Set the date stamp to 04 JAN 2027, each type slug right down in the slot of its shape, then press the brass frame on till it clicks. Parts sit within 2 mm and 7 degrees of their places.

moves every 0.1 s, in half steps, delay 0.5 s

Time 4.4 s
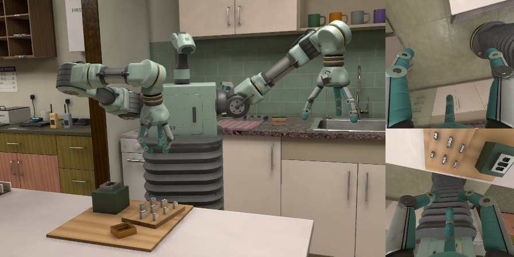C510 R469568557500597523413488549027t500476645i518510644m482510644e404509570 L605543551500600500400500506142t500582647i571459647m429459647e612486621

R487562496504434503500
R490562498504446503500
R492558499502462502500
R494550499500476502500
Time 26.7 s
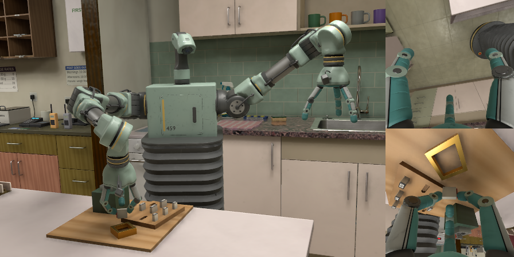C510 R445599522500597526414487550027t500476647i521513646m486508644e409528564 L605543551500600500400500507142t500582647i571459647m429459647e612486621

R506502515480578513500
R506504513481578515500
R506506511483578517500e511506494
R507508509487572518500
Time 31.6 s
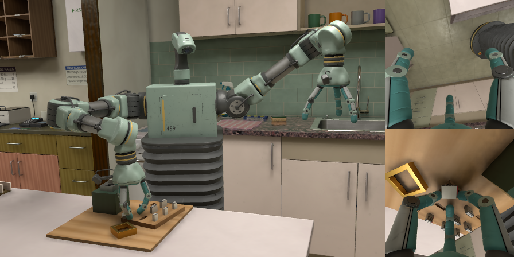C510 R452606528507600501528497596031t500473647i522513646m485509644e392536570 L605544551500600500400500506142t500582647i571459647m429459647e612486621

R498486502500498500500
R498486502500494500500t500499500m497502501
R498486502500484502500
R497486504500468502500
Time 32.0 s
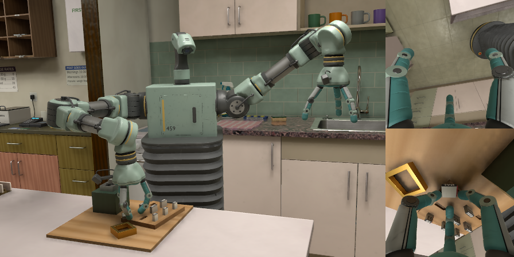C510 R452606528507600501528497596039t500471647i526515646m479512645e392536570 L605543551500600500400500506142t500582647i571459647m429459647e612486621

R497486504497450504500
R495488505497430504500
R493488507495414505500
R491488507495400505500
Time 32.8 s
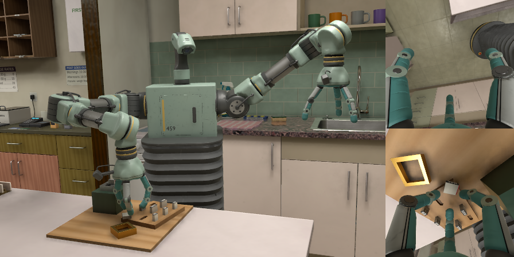C510 R452602528504600502493498600044t500470647i526515646m474515647e394531569 L605543551500600500400500506142t500582647i571459647m429459647e612486621

R480490499492384499500
R479494494492384497500
R477496494492384497500
R479500494492386497500
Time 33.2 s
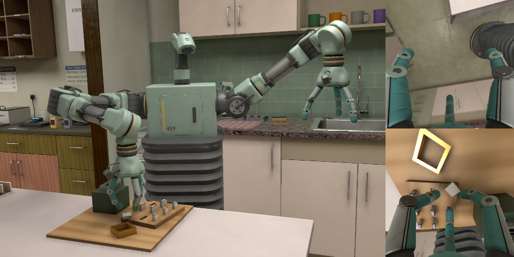C510 R449600528500600499426500567044t500470647i526515646m474515647e394526570 L605543551500600500400500506142t500582647i571459647m429459647e612486621

R480502497495386495500
R483504495495384493500
R485506495497386493500
R487508496497396493500
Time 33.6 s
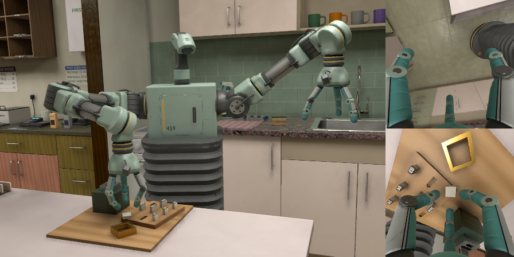C510 R446599527503600495400503500044t500470647i526515646m474515647e390524573 L605543551500600500400500507142t500582647i571459647m429459647e612486621

R490508496499408494500
R494508497499426496500
R496508499499444496500
R498508502500464498500
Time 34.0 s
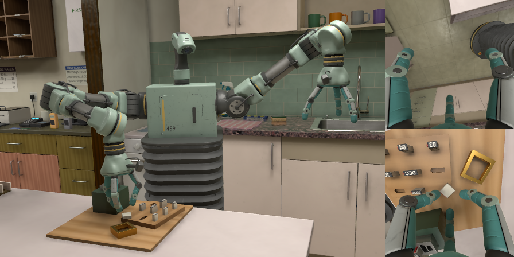C510 R443600526510599497425505435044t500470647i526515646m474515647e387525574 L605543551500600500400500507142t500582647i571459647m429459647e612486621

R497506504500480498500
R497504504
hold
hold
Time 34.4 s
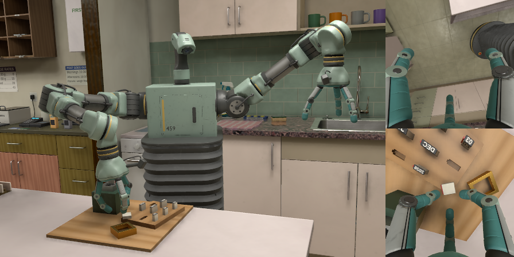C510 R442602525513599502465506407044t500470647i526515646m474515647e387526574 L605543551500600500400500506142t500582647i571459647m429459647e612486621

hold
hold
hold
hold
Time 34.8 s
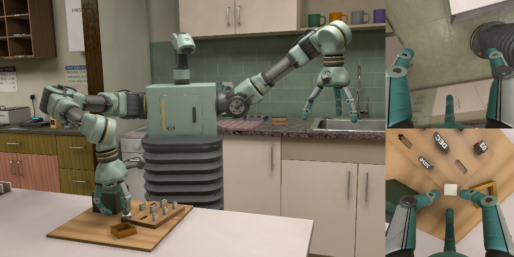C510 R442603526514599503474507404044t500470647i526515646m474515647e387527574 L605543551500600500400500506142t500582647i571459647m429459647e612486621

R498502502500502498500
R498508502501504496500
R496516501501506494500
R498520502
R498520502
R500512502t500505500i497498500m504498500
R500506502t500506500i496498500m504497500
R500502502t500506500i496498500m504497500
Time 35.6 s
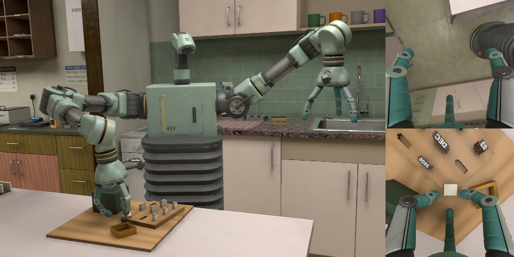C510 R442605525516599504472508404044t500470647i526515646m474515647e386528574 L605543551500600500400500506142t500582647i571459647m429459647e612486621

Rt500505500i496498500m504497500
Rt500502499i498499499m502499499
Rt500505498i494496498m505497498
Ri493495497m505497497
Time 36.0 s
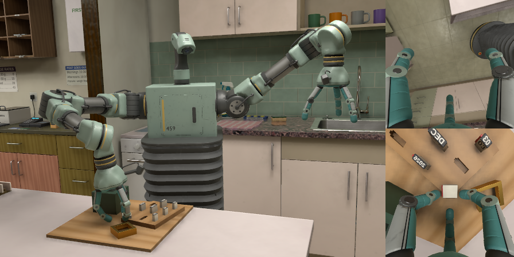C510 R442608525517599504471508405038t500474647i524514646m477514647e386531574 L605543551500600500400500507142t500582647i571459647m429459647e612486621

Rt500506498i493494497m505497498
hold
hold
Ri495493498
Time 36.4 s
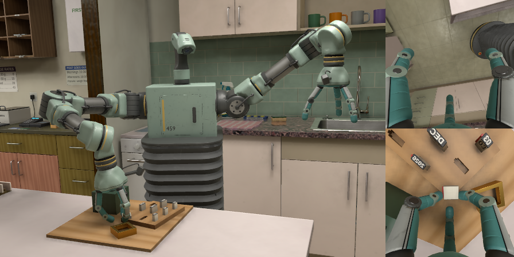C510 R442608525517599504471508405032t500477647i522514646m481511646e386531574 L605543551500600500400500506142t500582647i571459647m429459647e612486621

hold
hold
R499492504
R497484504
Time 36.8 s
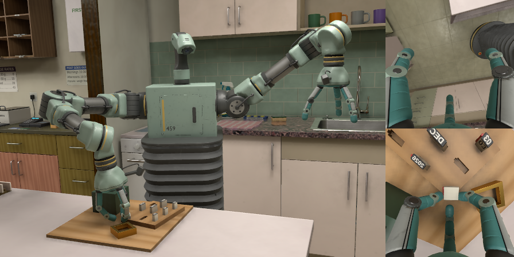C510 R442608525516599504471508405027t500477647i521514646m486508644e386531574 L605543551500600500400500506142t500582647i571459647m429459647e612486621

R493470503500502500500
R487458504
R476448508499504506500
R467442515498508512500i496492497
R456444521496514522500
R451448524495518528500
R449456528496522534500
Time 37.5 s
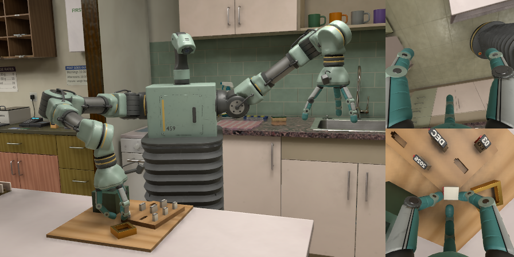C510 R441605525516599503470508405027t500477647i521514646m486508644e385528574 L605543551500600500400500506142t500582647i571459647m429459647e612486621

R446462534496524536500
R447468538498526538500
R446472542500526538500
R450476546502526539500
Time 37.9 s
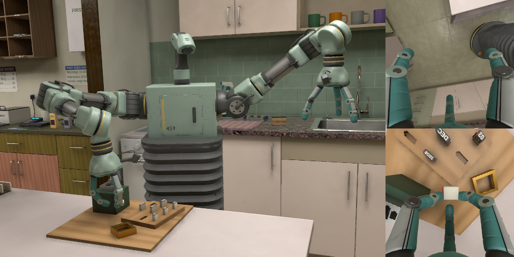C510 R434595528506600501463503407027t500477647i522513646m486508644e383519578 L605543551500600500400500507142t500582647i571459647m429459647e612486621

R451480549504524539500
R457486554506524539500
R460490556506526539500
R468498562508526538500
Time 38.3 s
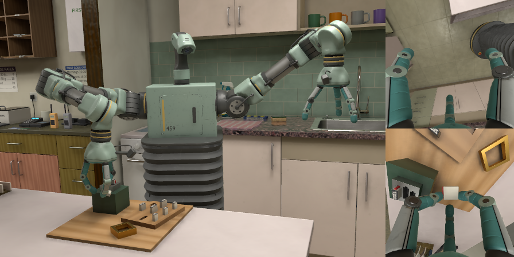C510 R424589534483598500449491414027t500477647i522513646m486508644e385510580 L605543551500600500400500506142t500582647i571459647m429459647e612486621

R473504564508524538500e534496481
R486514562509522532500e529516474
R496522558508518528500e527526472
R509526546507512519500
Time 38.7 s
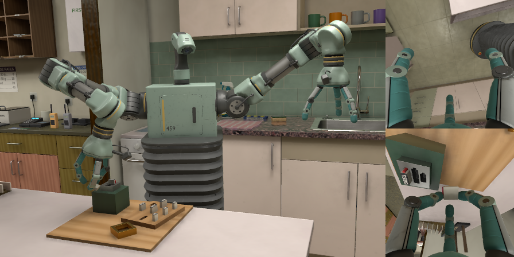C510 R416586542462592506441481421027t500477647i522513646m486508644e389503581 L605543551500600500400500506142t500582647i571459647m429459647e612486621

R513528533504508513500
R513522520
R510516514
hold
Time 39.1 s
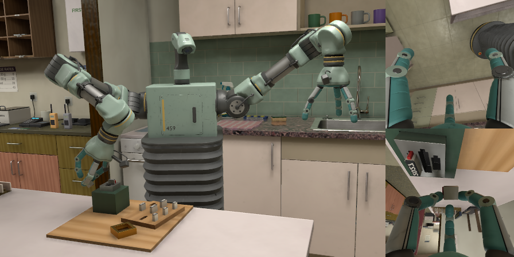C510 R412587554445582517435471430027t500477647i522513646m486508644e394504577 L605543551500600500400500506142t500582647i571459647m429459647e612486621

hold
hold
hold
R502498500500500498500
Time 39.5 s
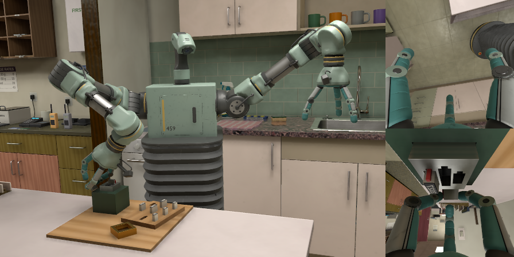C510 R414592559439576522434467432027t500477647i522513646m486508644e397508574 L605544551500600500400500507142t500582647i571459647m429459647e612486621

R504498499
R506498499499500494500
R504496501496500489500
R502494500494500485500
R500492502493500481500
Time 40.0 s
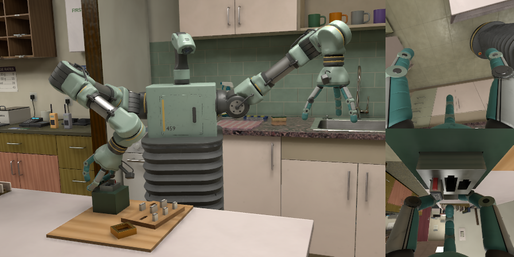C510 R415592559440577522434468432027t500477647i522513646m486508644e398508574 L605543551500600500400500507142t500582647i571459647m429459647e612486621

R502492502493500481500
R502492502493500481500
R504492501493500483500
R502494500494500485500
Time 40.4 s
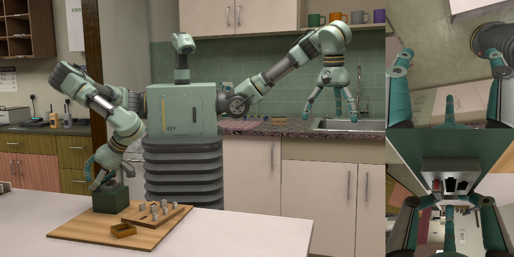C510 R416592559444580521433470432027t500477647i522513646m486508644e395508575 L605544551500600500400500506142t500582647i571459647m429459647e612486621

R502496500494500487500
R500496500496500489500
hold
hold
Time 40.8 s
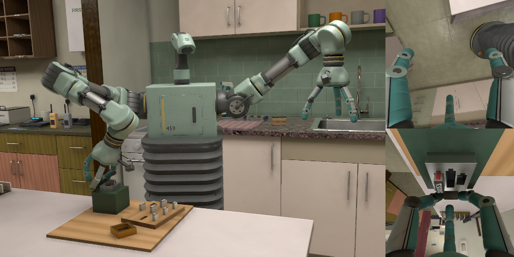C510 R417591559455588516429476434027t500477647i522513646m486508644e388509579 L605543551500600500400500507142t500582647i571459647m429459647e612486621

R500498502
hold
hold
hold
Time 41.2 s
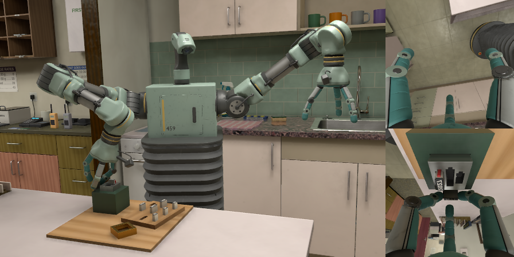C510 R417591558460590515428479434027t500477647i522513646m486508644e384509581 L605543551500600500400500506142t500582647i571459647m429459647e612486621

R497492504
R495486503
R495482503
R497480504
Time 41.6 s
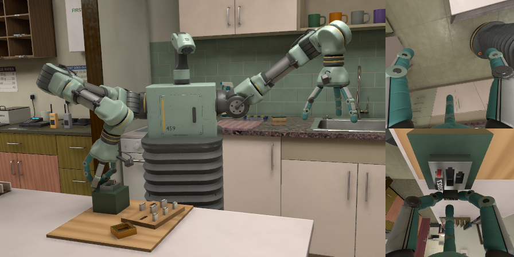C510 R418591558460591515428479434027t500477647i522513646m486508644e384509581 L605543551500600500400500506142t500582647i571459647m429459647e612486621

R500480502
R502478502500502500500
R502478500500506500500
R504478501500512500500
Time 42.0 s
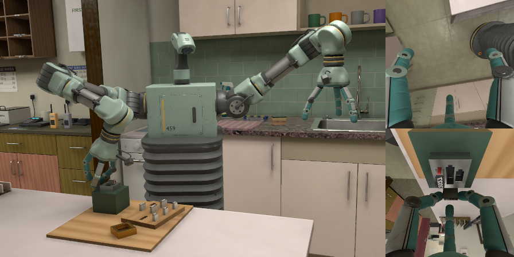C510 R417590558460591514428479434027t500477647i522513646m486508644e384508582 L605543551500600500400500506142t500582647i571459647m429459647e612486621

R504480501500522500500
R506480501500532500500
R508482499502546502500
R511482498502556502500
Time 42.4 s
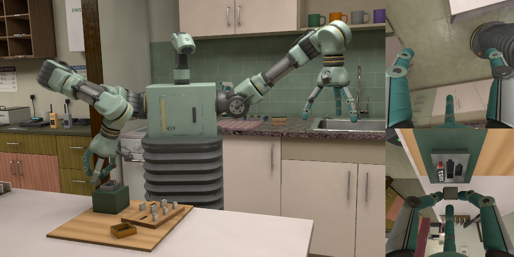C510 R418586558460591515427479435027t500477647i522513646m486508644e384506582 L605543551500600500400500506142t500582647i571459647m429459647e612486621

R511484498502564502500
R512484498502566502500
R512484498502566502500
R515486496502566502500
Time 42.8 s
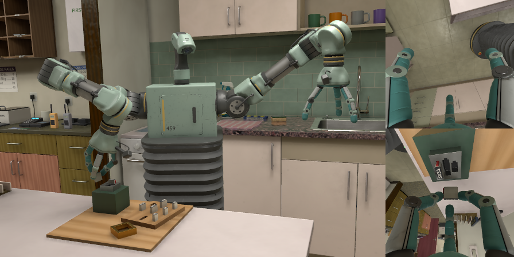C510 R419583558463590522416479450027t500477647i522513646m486508644e385505582 L605543551500600500400500506142t500582647i571459647m429459647e612486621

R517490495502566500500
R517492495504566501500
R517496495504566501500
R515498494504566501500
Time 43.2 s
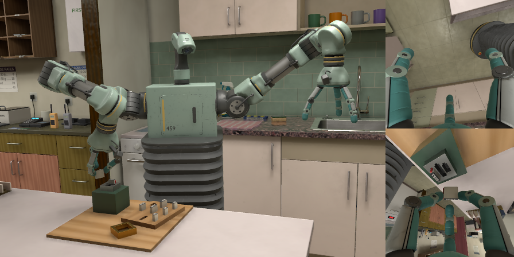C510 R422580558476589538403477491027t500477647i522513646m486508644e386508581 L605543551500600500400500507142t500582647i571459647m429459647e612486621

R515502494502566500500
R515504494502562498500
R515508494502554498500
R513510496502544498500
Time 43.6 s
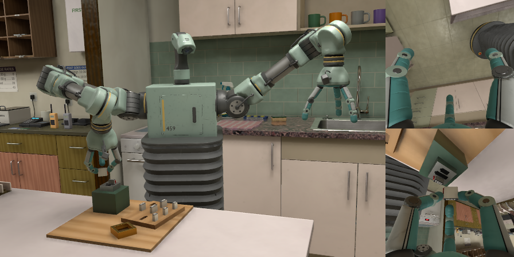C510 R426579557491588546406476526027t500477647i522513646m486508644e384512580 L605543551500600500400500507142t500582647i571459647m429459647e612486621

R509514497500532500500
R506514499500520500500
R504516501
R502512500
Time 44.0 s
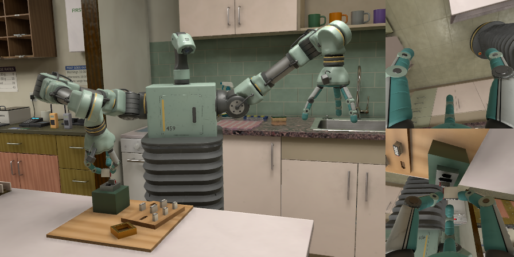C510 R430580555509587548423476560027t500477647i522513646m486508644e379518581 L605543551500600500400500506142t500582647i571459647m429459647e612486621

R500508502
hold
hold
hold
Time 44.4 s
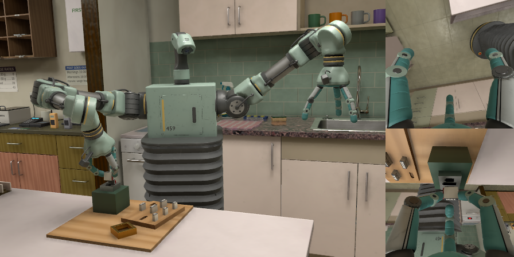C510 R431583554517587546434475571027t500477647i522513646m486508644e377522582 L605543551500600500400500506142t500582647i571459647m429459647e612486621

hold
hold
R500498502
hold
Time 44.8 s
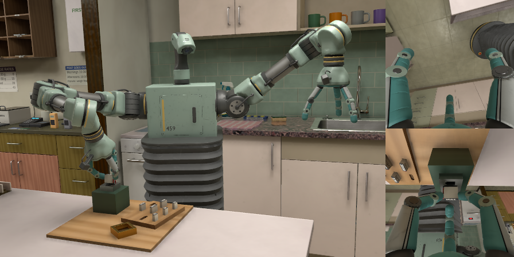C510 R432584554516587546434475570027t500477647i522513646m486508644e377522582 L605543551500600500400500506142t500582647i571459647m429459647e612486621

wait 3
R500498502511500496500
R500500502519500493500
R498502500524502492500
R498502500519502493500
R498502502511500496500
R499504504
R499504504
R499506504
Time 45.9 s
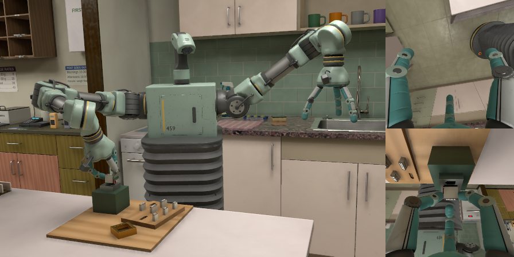C510 R432584554519583552433472569027t500477647i522513646m486508644e380524579 L605543551500600500400500506142t500582647i571459647m429459647e612486621

R500506502
R500508502
R498508502
R497506504
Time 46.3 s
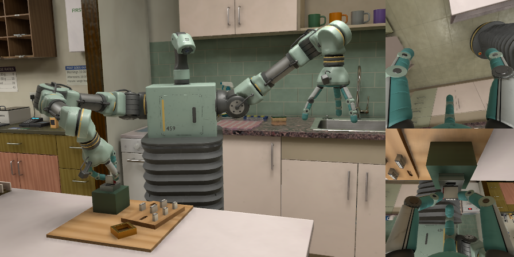C510 R432585554521579558432469567027t500477647i522513646m486508644e381525578 L605543551500600500400500507142t500582647i571459647m429459647e612486621

R497504504
R499504504
hold
hold
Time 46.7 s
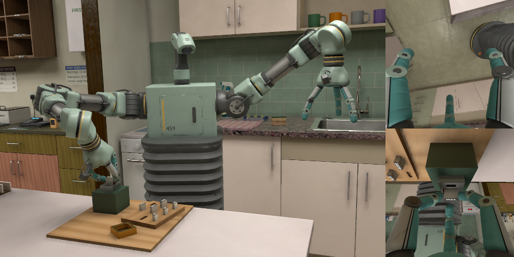C510 R432586554521579558432469567027t500477647i522513646m486508644e381526578 L605543551500600500400500506142t500582647i571459647m429459647e612486621

hold
Rt500502499i497496499
Rt500499500i499500500
R500496502t500498500i501501500m499501500
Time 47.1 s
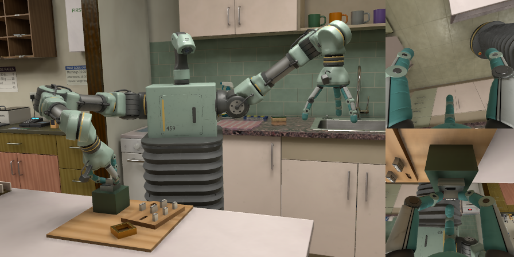C510 R432587554521579558432469567027t500477646i522513646m486508644e381527578 L605543551500600500400500506142t500582647i571459647m429459647e612486621

Rt500497500i503501500m497502500
Rt500496500i504501499m496502500
Rt500500501i500499500m499500500
R499490504t500496500i503501500m494504501
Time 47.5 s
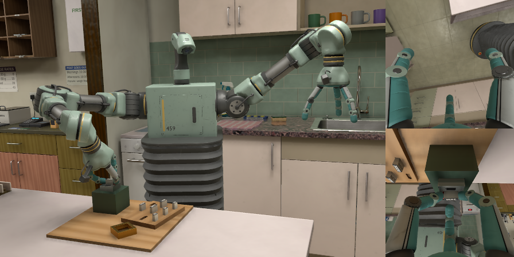C510 R432587554521579558432469567028t500477646i522515647m486508644e381527578 L605543551500600500400500507142t500582647i571459647m429459647e612486621

R502480502t500496500i503501500m493504502
R513470496i502501500m493505502
R526468488500496500500t500504500i496498500m499501502
R542474481498488500500i496498500
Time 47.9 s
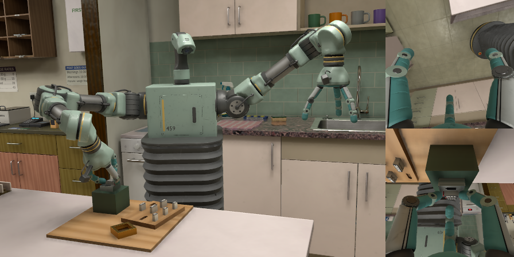C510 R432587554521579558432469567034t500474647i525515646m483510644e381526578 L605543551500600500400500506142t500582647i571459647m429459647e612486621

R551482476498478502500i496498500
R555492475496466501500t500502499m502499499
R555500475494456501500t500505498i494496498m506496498
R555506475494446501500t500499500i499499500m501500500
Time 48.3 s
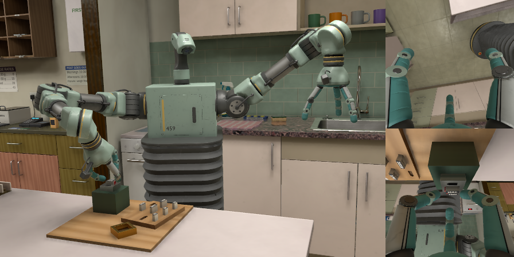C510 R434583553521579558432469566042t500471647i526516646m476514646e383524577 L605543551500600500400500506142t500582647i571459647m429459647e612486621

R555508477492440499500t500498501
R553510476492438499500
R552512478492438499500
R550516478492438499500m499500500
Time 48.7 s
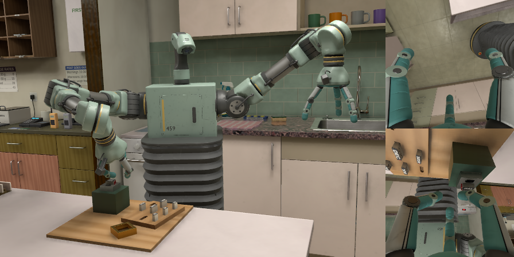C510 R443582548509580559421470553032t500477646i522513646m479512646e397521570 L605543551500600500400500506142t500582647i571459647m429459647e612486621

R550518478492438497500
R548520478493438495500
R548520478493438495500
R548522478493438495500
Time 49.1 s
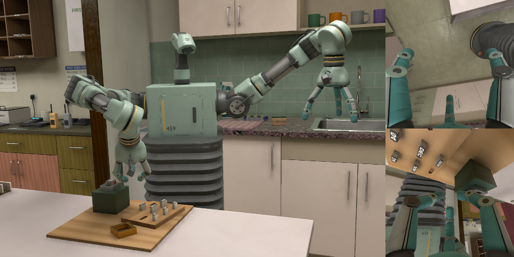C510 R453584543487583555406472521033t500475647i522513646m479513646e416518564 L606543551500600500400500506142t500582647i571459647m429459647e612486621

R546524479493440495500
R546528479495446495500
R542530481495456495500
R537532482497468495500
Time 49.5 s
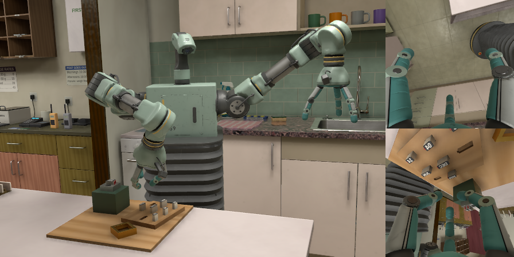C510 R462588538470585543405474485034t500475647i522513646m479512646e432518562 L605543551500600500400500506142t500582647i571459647m429459647e612486621

R529532486498478498500
R518526491498488498500
R509520497
hold
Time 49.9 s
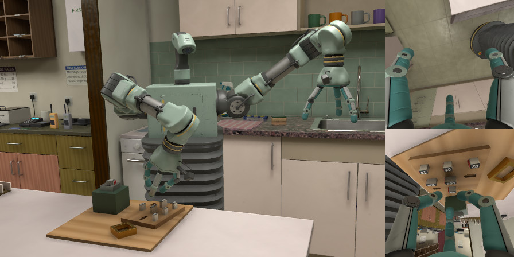C510 R470593533460587528415476454034t500475647i522513646m479512646e443520562 L605543551500600500400500506142t500582647i571459647m429459647e612486621

hold
hold
hold
hold
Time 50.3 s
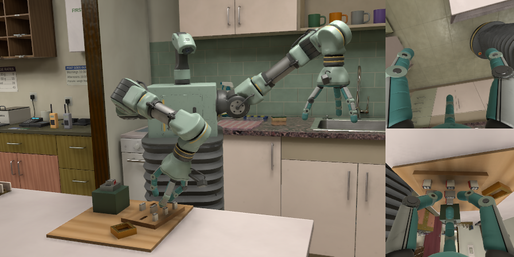C510 R475599530459588523419477446034t500475647i522513646m479512646e448524562 L605543551500600500400500506142t500582647i571459647m429459647e612486621

hold
R497498506
hold
hold
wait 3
